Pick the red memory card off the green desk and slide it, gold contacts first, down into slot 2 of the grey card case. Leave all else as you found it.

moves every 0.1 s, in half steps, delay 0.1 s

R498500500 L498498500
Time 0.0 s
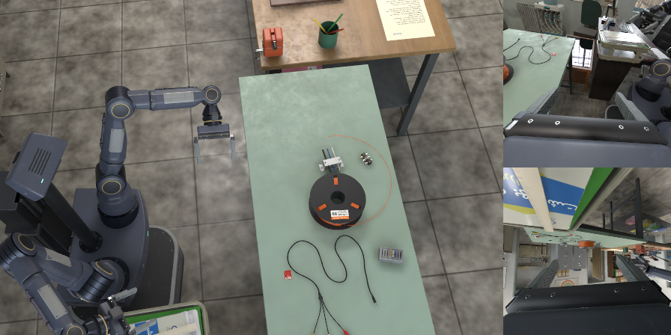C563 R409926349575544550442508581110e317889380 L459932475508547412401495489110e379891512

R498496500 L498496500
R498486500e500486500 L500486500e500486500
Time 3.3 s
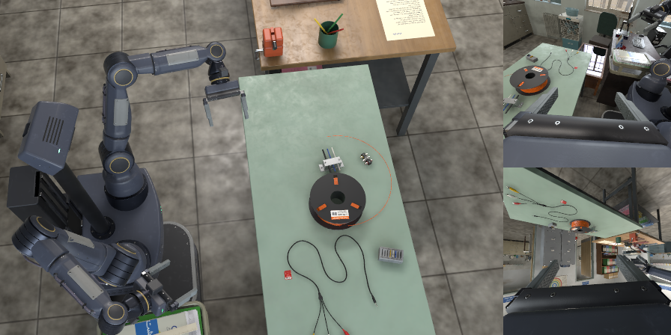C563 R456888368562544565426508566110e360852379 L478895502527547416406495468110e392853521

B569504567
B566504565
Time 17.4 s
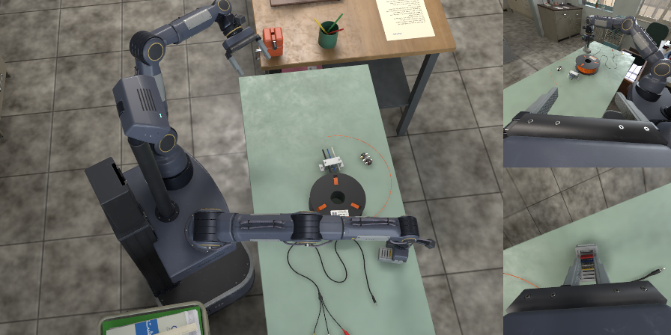C563 R614964401505600499483500401024e533895399 L495895550553547429421495438110e408853540

hold
hold
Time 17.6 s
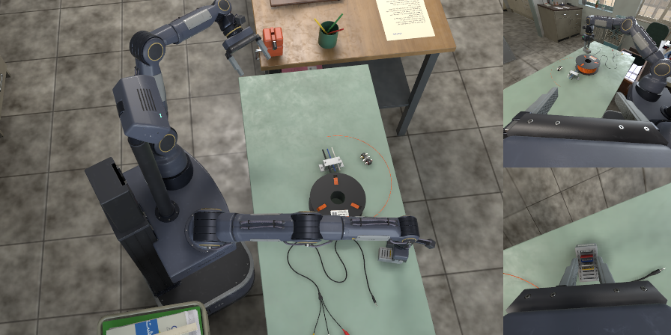C563 R614964401505600499483500401036e533895399 L495895550553547429421495438110e408853540

R497496501498500499534
R497488501
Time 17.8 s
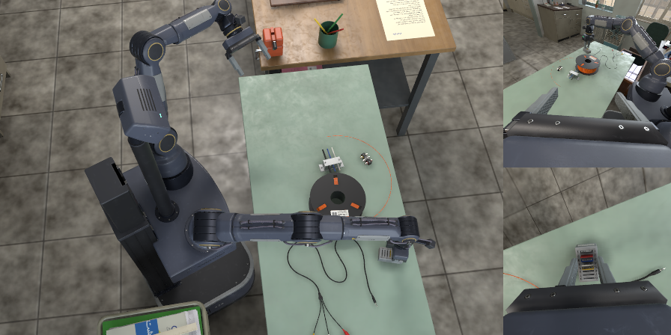C563 R614964401505600499483500401036e533895399 L495895550553547429421495438110e408853540

R496476501499500497500
R492462499499500489500
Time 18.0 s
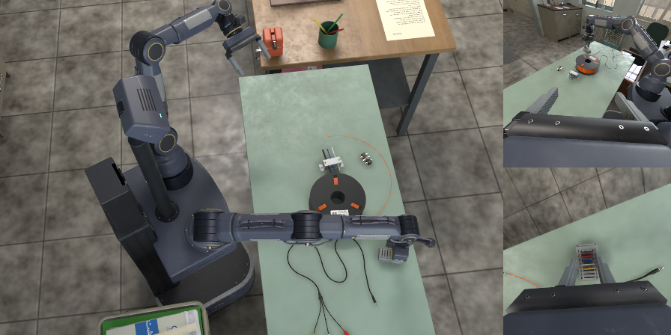C563 R614961401507600498483500401047e532893400 L495895550553547429421495438110e408853540

R487450500497500478500
R480438502496502469500
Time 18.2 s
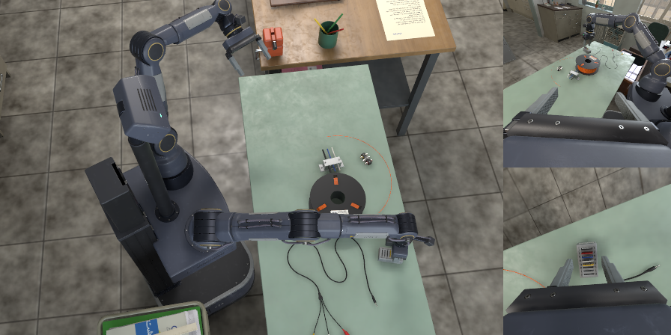C563 R613957401513599498483500401069e527885398 L495895550553547429421495438110e408853540

R473436506494500468500
R464436507494500466500
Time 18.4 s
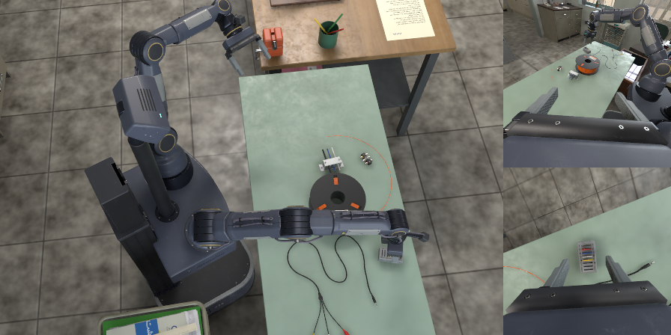C563 R610951401525597495483500401070e520874397 L495895550553547429421495438110e408853540

R458440507494500468500
R456442506495500471500
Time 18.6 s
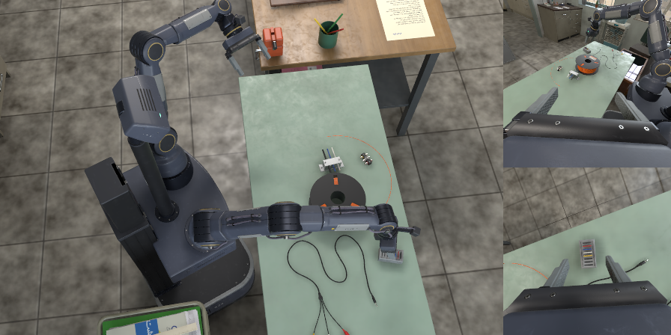C563 R606944402537593493483500401070e511865396 L495895550553547429421495438110e408853540

R462452506497500478500
R469466504497500484500
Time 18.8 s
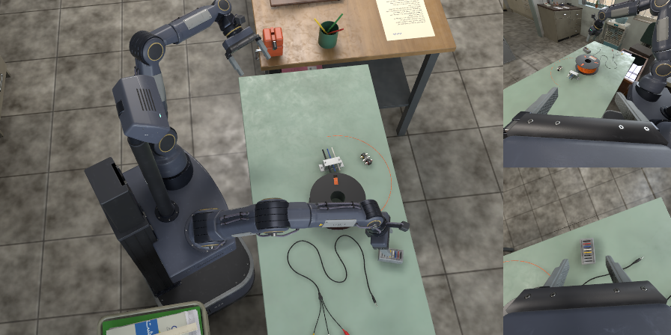C563 R602939403545589492483500401070e503860395 L495895550553547429421495438110e408853540

R478480503498500489500
R487490502
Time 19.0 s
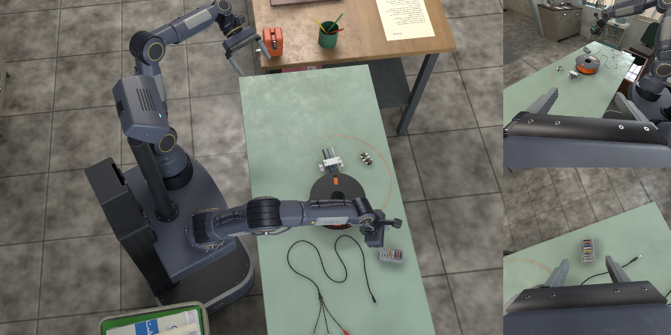C563 R600937403549587491483500401070e499857395 L495895550553547429421495438110e408853540

hold
hold
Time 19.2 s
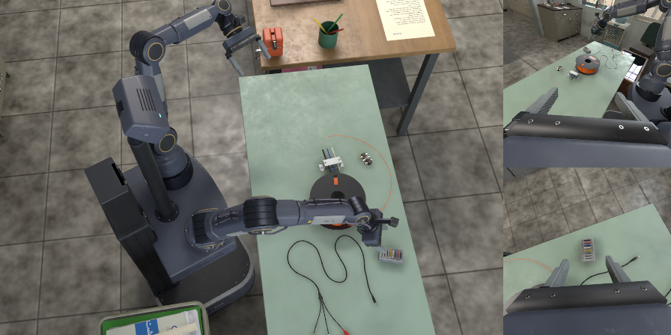C563 R599936403549587491483500401070e498857395 L495895550553547429421495438110e408853540

hold
R498498499
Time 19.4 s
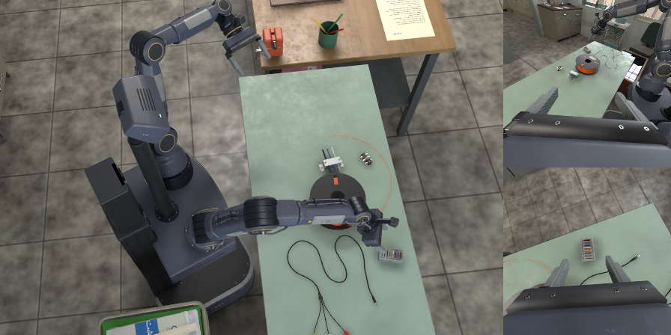C563 R599936403549587491483500401070e498857395 L495895550553547429421495438110e408853540

hold
hold
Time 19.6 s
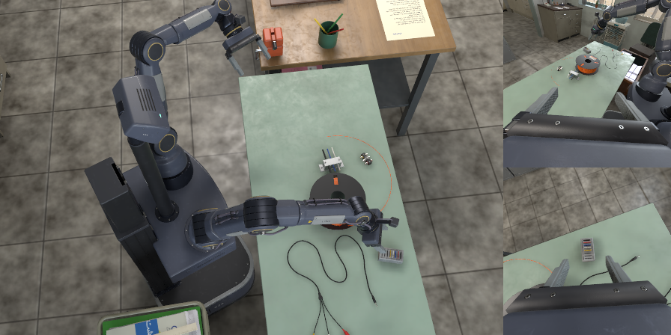C563 R599936403549587491483500401070e499857395 L495895550553547429421495438110e408853540

hold
hold
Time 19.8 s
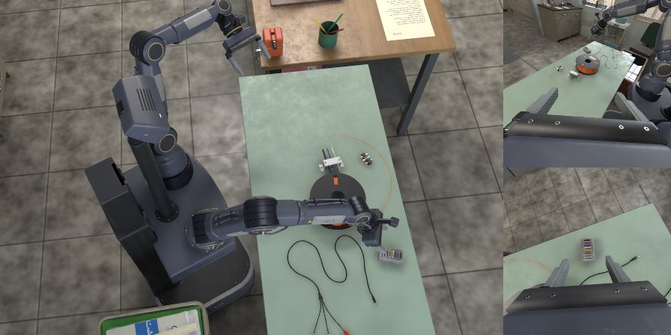C563 R599936403549587491483500401070e499857395 L495895550553547429421495438110e408853540

hold
hold
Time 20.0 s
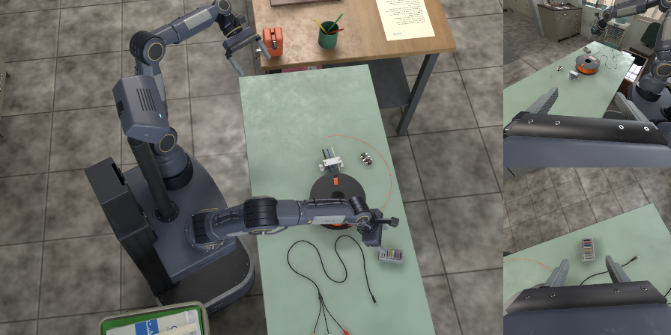C563 R599936403549587491483500401070e499857395 L495895550553547429421495438110e408853540

done
